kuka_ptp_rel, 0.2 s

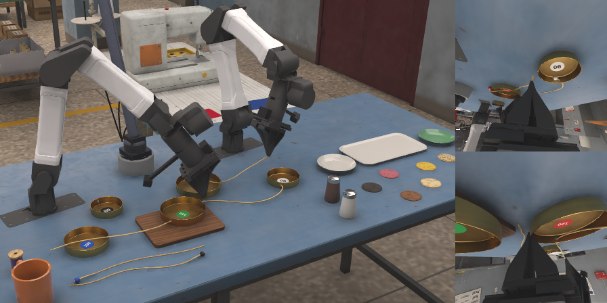R joints 59 11 122 12 85 -6, 255 46 18, 23 54 -81, -92 40 1, 2. L joints -5 -19 132 65 63 -87, 249 279 66, 5 -45 -89, 99 13 -1, 0. Camera 1367 -749 782, -71 56 -43, 61 79 1

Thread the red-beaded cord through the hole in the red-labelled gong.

R: GRIP(0.0)
L: PTP_REL {A1 -8.07, A2 -0.71, A3 0.30, A4 -1.30, A5 1.71, A6 4.11}
